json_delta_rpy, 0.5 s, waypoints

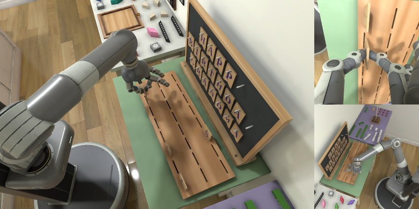R 503 294 117, 12 3 -99, 92 37 12, 0, tips 0 -12 176, 30 105 171, 0 11 178, -30 105 171. Base. Camera 630 -249 851, -7 53 -85, 100 0 -8

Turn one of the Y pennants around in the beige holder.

{"arm": {"position": {"x": -7.3, "y": -22.9, "z": -20.2}, "rotation": {"roll": 7.9, "pitch": -17.9, "yaw": -1.1}, "thumb": {"thumb_x": 0.0, "thumb_y": 4.3, "thumb_z": -1.5}, "index": {"index_x": 0.0, "index_y": 0.4, "index_z": -0.3}, "middle": {"middle_x": 0.0, "middle_y": -7.3, "middle_z": -2.8}, "ring": {"ring_x": 0.0, "ring_y": -0.1, "ring_z": 0.1}}, "base": {"forward": -0.1, "left": 0.0, "turn_left": 0.0}}
